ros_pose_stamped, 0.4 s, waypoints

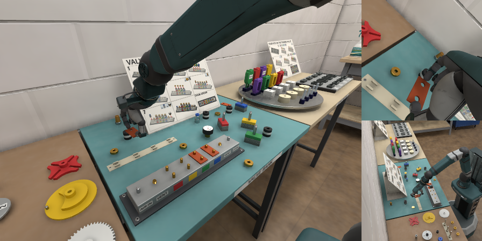R 595 -59 82, 1 6 -100, 97 -23 0, 29, tips 16 17 107, 16 78 108, 7 44 66. Base. Camera 224 217 360, 51 -72 -47, -82 -57 -2
pose: {position: {x: 0.5953, y: -0.0589, z: 0.0825}, orientation: {x: -0.783, y: -0.621, z: -0.025, w: 0.021}}
gripper: {position: 0.0289}
thumb: {thumb_x: 0.0163, thumb_y: 0.0168, thumb_z: 0.1072}
index: {index_x: 0.0163, index_y: 0.0776, index_z: 0.1082}
middle: {middle_x: 0.0066, middle_y: 0.0437, middle_z: 0.0660}
base: {forward: 0.0000, left: 0.0000, turn_left: 0.000}

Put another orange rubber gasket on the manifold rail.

pose: {position: {x: 0.5955, y: -0.0590, z: 0.0823}, orientation: {x: -0.783, y: -0.621, z: -0.025, w: 0.022}}
gripper: {position: 0.0140}
thumb: {thumb_x: 0.0162, thumb_y: 0.0194, thumb_z: 0.1063}
index: {index_x: 0.0168, index_y: 0.0741, index_z: 0.1072}
middle: {middle_x: 0.0065, middle_y: 0.0437, middle_z: 0.0659}
base: {forward: -0.0415, left: 0.0000, turn_left: 0.000}
